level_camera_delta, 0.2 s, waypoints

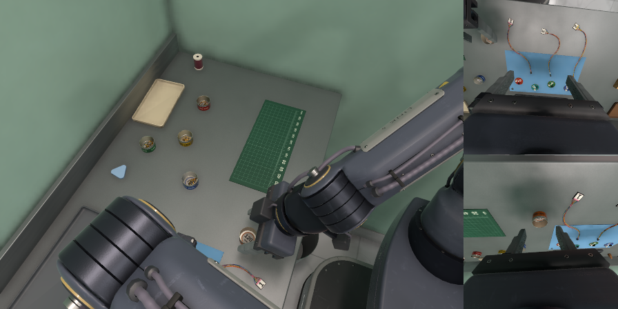R 33 571 209, -45 88 13, -28 0 -96, 62. L -84 470 71, 0 100 0, -37 0 -93, 110. Camera 622, 0 83 55, 100 0 0

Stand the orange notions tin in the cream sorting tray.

R499523501500500500500 L500500500500500500500
